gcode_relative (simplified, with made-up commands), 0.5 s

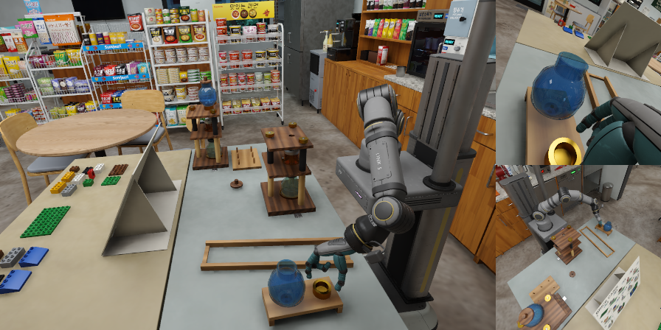R 408 434 68, 19 24 -95, 79 -62 0, 36, tips 13 7 104, 13 73 105, 5 37 62. Base. Camera 602 885 615, -7 -89 -46, -99 11 -5

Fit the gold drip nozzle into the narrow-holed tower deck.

G91 G1 X0.2 Y-0.8 Z-14.0 A0.0 B0.0 C0.0 S35.5
